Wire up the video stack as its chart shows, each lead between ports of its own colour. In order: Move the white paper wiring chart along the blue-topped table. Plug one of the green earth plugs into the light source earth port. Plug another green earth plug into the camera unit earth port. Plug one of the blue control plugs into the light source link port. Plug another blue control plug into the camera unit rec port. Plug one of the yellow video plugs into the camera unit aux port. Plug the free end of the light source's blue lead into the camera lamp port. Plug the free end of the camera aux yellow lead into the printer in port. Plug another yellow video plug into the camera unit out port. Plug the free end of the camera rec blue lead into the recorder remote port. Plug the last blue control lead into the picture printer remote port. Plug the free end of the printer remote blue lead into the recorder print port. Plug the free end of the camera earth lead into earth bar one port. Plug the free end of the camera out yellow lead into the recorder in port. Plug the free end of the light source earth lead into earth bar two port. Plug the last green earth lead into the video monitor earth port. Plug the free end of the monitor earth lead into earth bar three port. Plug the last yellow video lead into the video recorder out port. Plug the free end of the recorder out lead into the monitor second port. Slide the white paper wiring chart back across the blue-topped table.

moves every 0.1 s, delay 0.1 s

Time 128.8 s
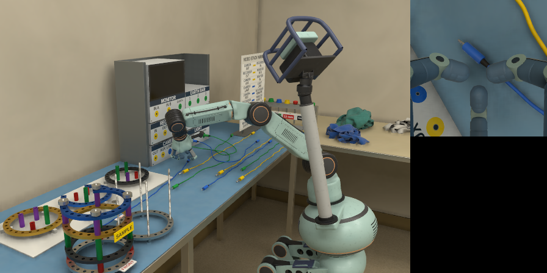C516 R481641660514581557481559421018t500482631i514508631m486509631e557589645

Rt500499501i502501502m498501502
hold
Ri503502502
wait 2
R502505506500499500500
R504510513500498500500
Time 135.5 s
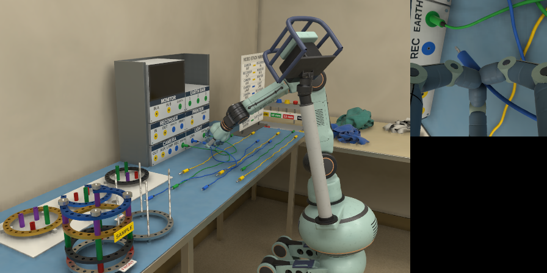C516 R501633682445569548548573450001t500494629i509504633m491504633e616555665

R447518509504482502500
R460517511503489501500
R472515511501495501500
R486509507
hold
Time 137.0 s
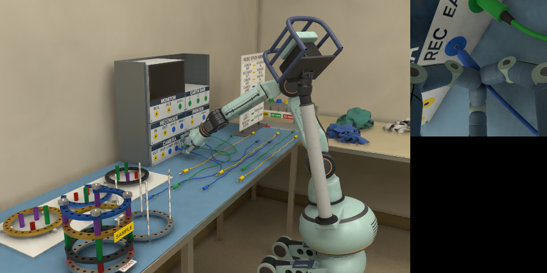C516 R476642687436567536558574466001t500494629i509504633m491504633e594561664

hold
hold
hold
R496500503500499500500
R493501505
R490501506
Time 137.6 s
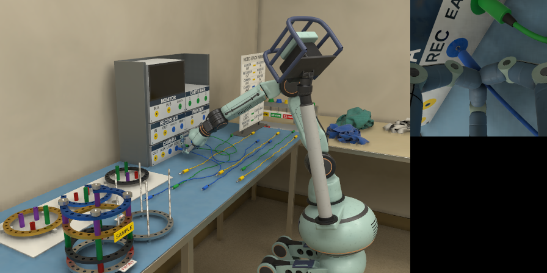C516 R475641688435568536558574466001t500495629i509505633m491504633e594562664

R490500506
R488500507
R487500507
R490501505
hold
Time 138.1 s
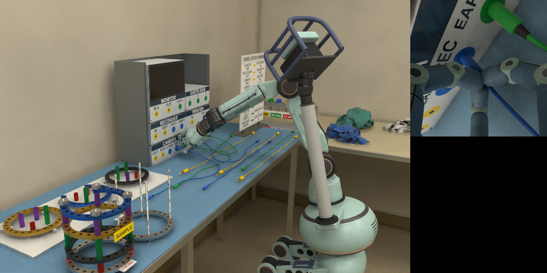C516 R473641690436568535558574466002t500497628i509507632m491507632e591563665

R495502503
R499502500
R502502498
R503501498
R502501498
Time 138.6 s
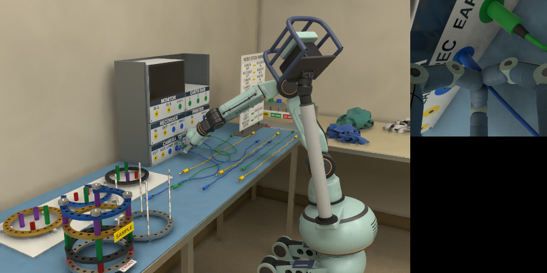C516 R473641690435567535558574466001t500495629i509506632m491505633e592562665

R502500499
hold
hold
hold
hold
hold
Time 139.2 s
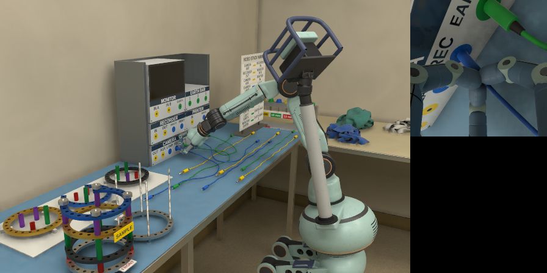C516 R474641689435567535558574466001t500495630i509504633m491504633e593562664

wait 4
Rt500504498i488494491m512494491
Ri489494492m511495492
hold
hold
hold
R501497499t500500499i493497494m507497494
R505489496499501500500t500493502i501501498m500501498
R510481492496504501500t500489502i506505499m494505499
R510481487488510503500t500490502i507504499m493505500
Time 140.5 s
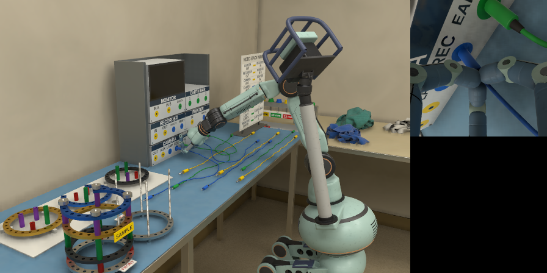C516 R475640688436568535558574465003t500493630i509505633m491504632e594561664

R507489484480517505500t500494501i506504501
R504495482475522505500m497502501
R503497482473524505500
R503499481473524504500
R503499482473525503500
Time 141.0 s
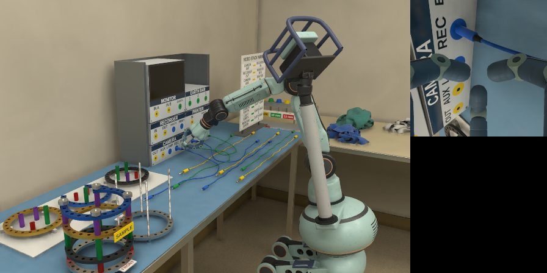C516 R479634680440575529534556425020t500482632i515509632m484509632e599560663

R503498482473525502500
R503498482473525502500
R503499482473525501500
R503498482474524499500
R503498482474524498500
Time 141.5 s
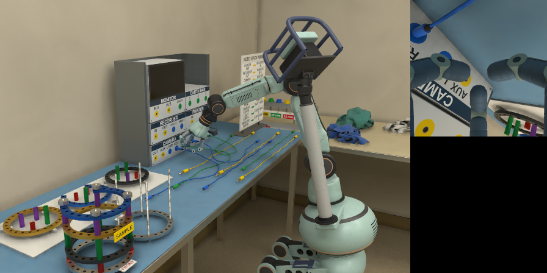C516 R481633669447584514488509401020t500482632i515509632m484509632e598560663

R502498483474525498500
R503499483474525496500
R503499483474524495500
R503499483474524494500
R503499482474525492500
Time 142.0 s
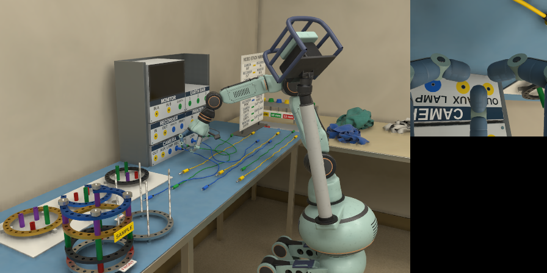C516 R483633658455589494444466424020t500482632i516509632m484509632e596560663

R503499482475524491500
R503500483475523490500
R502501483475522489500
R502504483476521489500
R502509482477520488500
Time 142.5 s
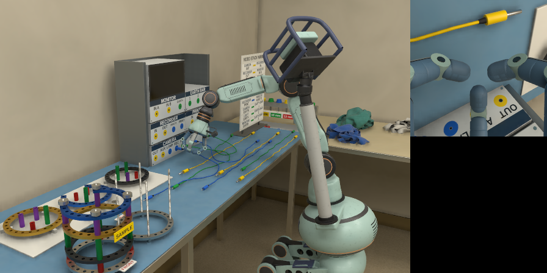C516 R484632648462587470413455478020t500482632i516509632m484509632e593562664

R501513483480518488500
R499519487485512491500
R498521491492506496500
R499514495
hold
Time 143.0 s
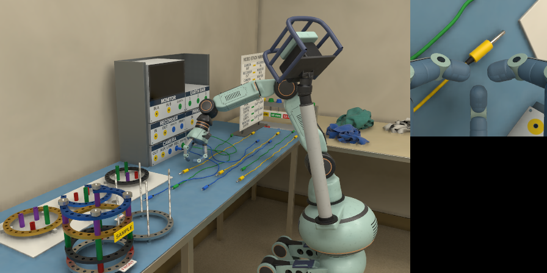C516 R485640639466581452406471516020t500482632i516509632m484509632e589564665

R500501500500500500500
hold
R499501499
R497504495
R494509491
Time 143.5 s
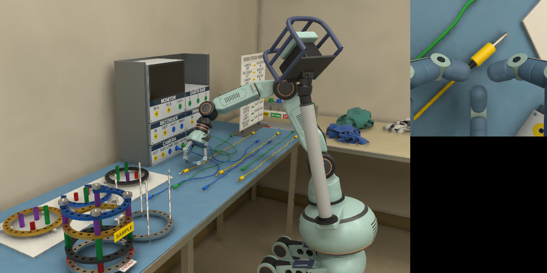C516 R484642639466581452406471517020t500482632i516509632m484509632e588564665

R494512491500501500500
R496512493
R498511496
R499510499
hold
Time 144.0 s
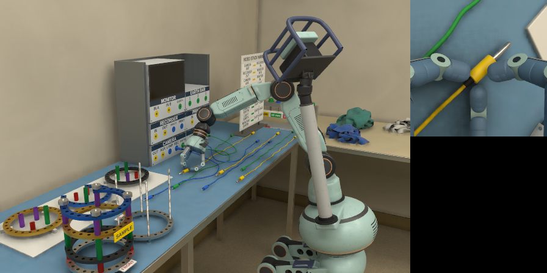C516 R482647635466581452406471518020t500482632i516509632m484509632e584566664

R500504500
Rm499499501
Rt500499501
Rt500504501i496498501m503497501
hold
Rt500505500i496497500m504496500
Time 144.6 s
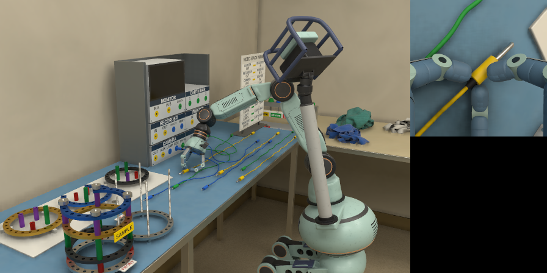C516 R482648635466581453406471518017t500484633i514508633m487510633e584566664

Rt500505500i499499500m504496500
Rt500500499i499499499m501498499
Rt500502498i495498497m503497497
Rt500503497i494497496m504496495
R500502499m504496497
R500501499i497498499m504496497
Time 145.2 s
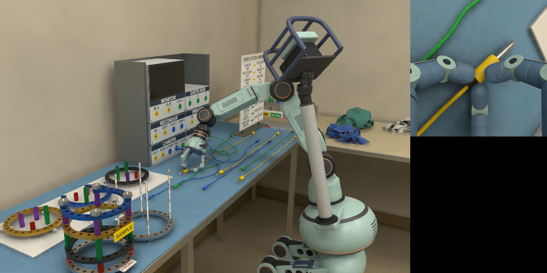C516 R482648635466581452406471518011t500487632i512507631m489508632e584566664

R499500500i499499501
R499499500
hold
R500497500i499499501m503498498
R500493500t500503498
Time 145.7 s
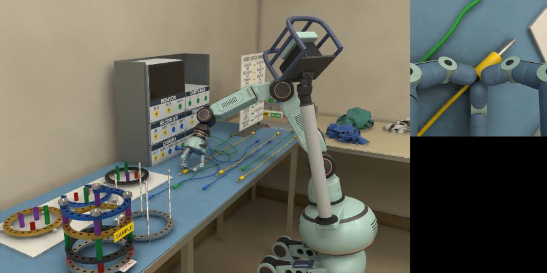C516 R482648635466581452406471518007t500489631i510506630m490506631e584566664

R500489500t500504498i498499500m504497498
R500482499i498498499
R500478499i496498497m504497497
R500485500i496498498m505497497
hold
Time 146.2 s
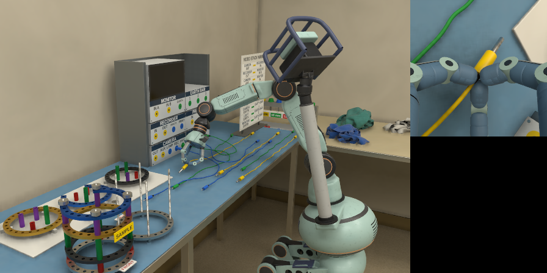C516 R482640635466581452406471518005t500489632i509505630m491506632e587565664

hold
hold
hold
R495498486497503501500t500506497i496498498m507495495
R490496472494506503500t500507496i495497497m508494493
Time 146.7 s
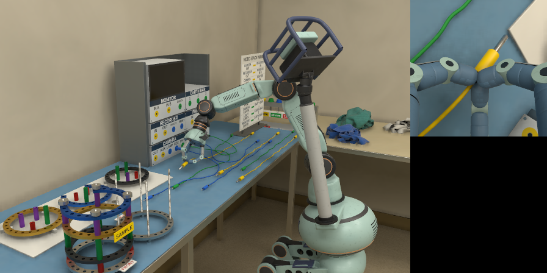C516 R482639635466581452406471518003t500490631i506503629m492506632e587565664

R488495463493507503500m509493493
R487495460492508503500t500508495i494496496m511492492
R486495459491509503500i494497496m510492492
R486493465491510502500t500509495i493496495m511492491
R486482494494516496500t500510493i491495493m513491489
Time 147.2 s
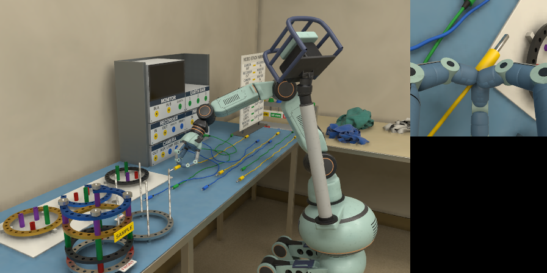C516 R475636615455572447411470535001t500491632i506503629m492506632e585565660

R487471526498524490500t500511492m514490488
R488467544501530488500t500508495i494496496m510492492
R489473549503535487500m511492491
R493493547508537488500t500509494i492495494m512491490
R497513543512537490500t500511492i490494492m513490488
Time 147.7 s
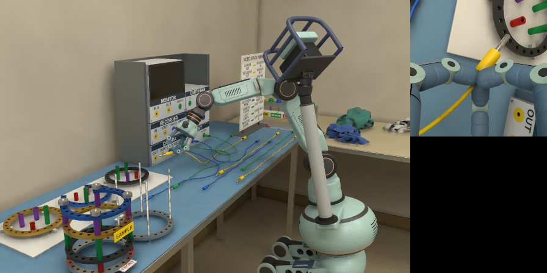C516 R468623628447579468433485573001t500491633i505503630m492507633e586564660

R502529536515536495500m514490487
R507535530516533500500
R513526525512530507500
R515514522507527514500
R511509523502522518500
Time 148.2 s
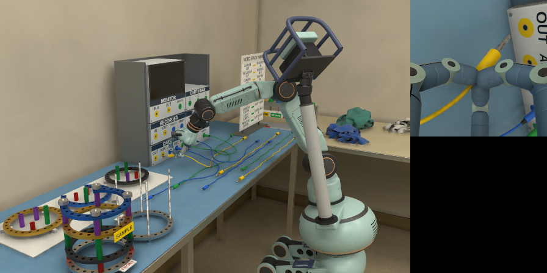C516 R470635648447582521489469594001t500491633i505503630m492507633e585565657

R502511523499517518500
R492513521498510512500
R485514515499504505500
R489509508t500508495i494496496m510492492
R496503502
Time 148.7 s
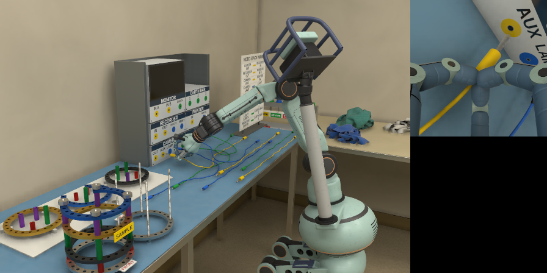C516 R469641660436568536522471593001t500491633i505503630m492507633e586565658

Rm510492491
Ri493496495
hold
R500498500
R499497500499499499500
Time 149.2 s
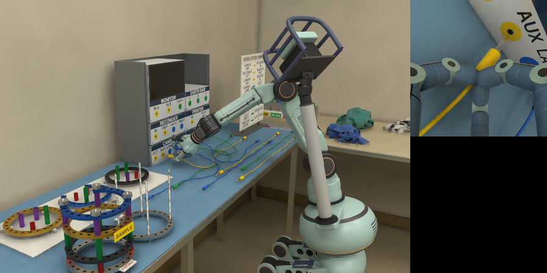C516 R467642660436568537522470593001t500491633i505503630m492507633e585565658

R498498500
R498499502
R497502504
R497504505
R495503504
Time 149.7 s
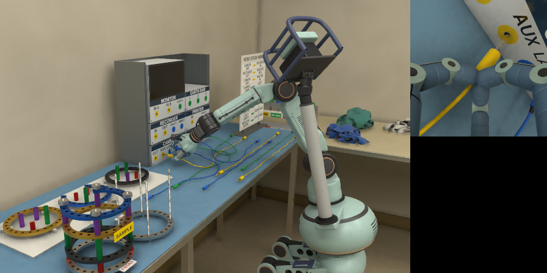C516 R466641662437569535521471593001t500491633i505503630m492507633e584565658

R495500503
R496499501
hold
R500500500
hold
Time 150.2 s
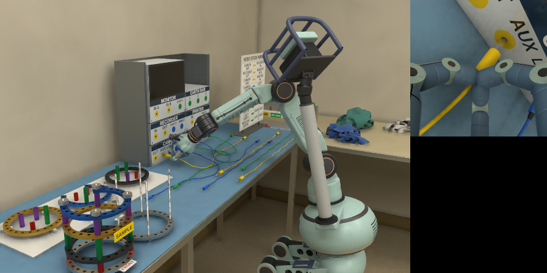C516 R464641662437569535521471593001t500491633i505503630m492507633e583566658

hold
hold
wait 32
R497500501499501499500
R494499503499502498500
R492499504t500509494m511491491
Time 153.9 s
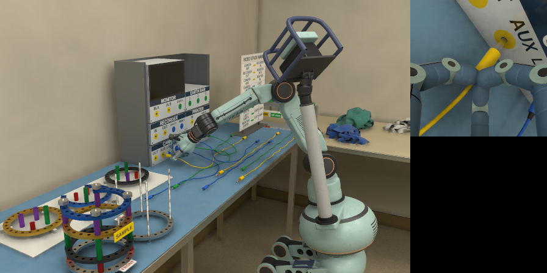C516 R464641663437569535521471593001t500491633i505503630m492506633e582567658

R491500505t500510493i491495493m513491489
R491501506t500511492i490494492m514490488
R491500506t500512492m515490487
R489501508i490494492
R487501509m515490487
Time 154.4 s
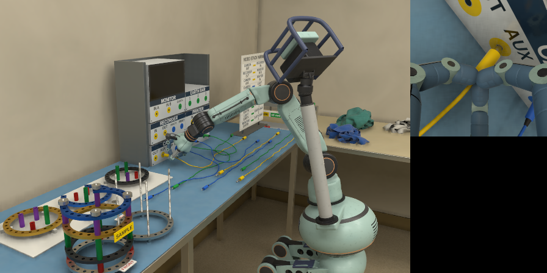C516 R462641664439570536521471593001t500491633i505503630m492506633e580568657

R489501507
R489500507
hold
hold
R494501505
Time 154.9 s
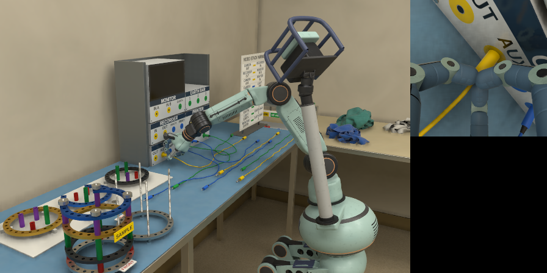C516 R459641665439571536521471593001t500491632i504503629m491506633e578569658

R498501502
R501501501
R503501500
R503501500
hold
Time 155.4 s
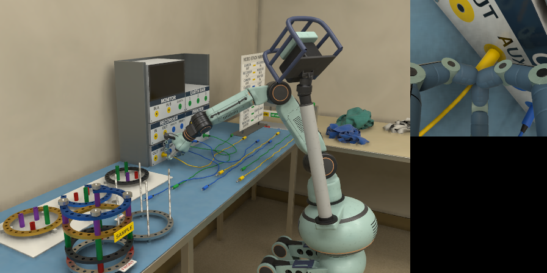C516 R460641665438570536522471593001t500491633i505503630m492506634e579569658

hold
R502500500t500510492i491494492m513490487
R503497500t500503495i498499497m505495493
R509489498501499499500t500494499i507504501m496500498
R516480497503497497500t500491500i510506502m492503499
R526480507510491491500t500492500m492504500
R533489519517485484500t500496500m495503501
